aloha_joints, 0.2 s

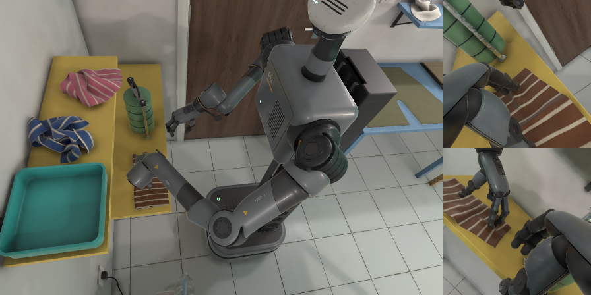R joints -29 49 -33 134 -16 -42 50, 382 -190 104, 21 4 -98, 96 21 21, 48, tips 17 15 124, 26 79 125, 6 79 124, -13 40 67. L joints 45 27 -66 81 79 -47 -43, 516 -50 27, 0 -4 -100, 0 100 -4, 96, tips 17 13 121, 29 -102 125, 6 -107 125, -13 -40 66. Torso joints 717. Base. Camera 456 503 1026, -21 -53 -82, -97 18 14
[0.785, 0.477, -1.151, 1.421, 1.382, -0.818, -0.759, 1.00, 0.017, 0.013, 0.121, 0.029, -0.102, 0.125, 0.006, -0.107, 0.125, -0.013, -0.040, 0.066, -0.507, 0.854, -0.568, 2.336, -0.287, -0.726, 0.874, 0.50, 0.017, 0.015, 0.124, 0.026, 0.079, 0.125, 0.006, 0.079, 0.124, -0.013, 0.040, 0.067, 0.717, 0.000, 0.000, 0.000]

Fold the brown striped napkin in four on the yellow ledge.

[0.781, 0.493, -1.149, 1.429, 1.384, -0.824, -0.764, 1.00, 0.017, 0.014, 0.122, 0.029, -0.106, 0.124, 0.006, -0.107, 0.125, -0.013, -0.040, 0.066, -0.507, 0.853, -0.568, 2.336, -0.287, -0.726, 0.874, 0.49, 0.017, 0.015, 0.124, 0.026, 0.079, 0.125, 0.006, 0.079, 0.124, -0.013, 0.040, 0.067, 0.717, 0.000, 0.000, 0.000]
